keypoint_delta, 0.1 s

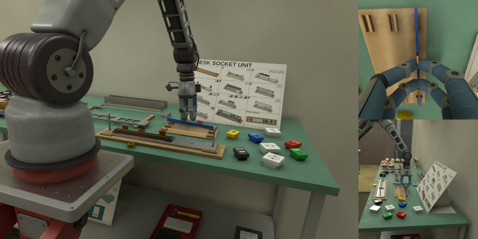R 52 276 910, 10 99 -3, 29 0 96, 0, tips 18 -6 146, 18 6 146, -18 5 146, -18 -5 145. Base. Camera 322, 1 30 95, 100 -4 0

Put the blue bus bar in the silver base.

R482486485t500530479i500458467m500460468r500538469
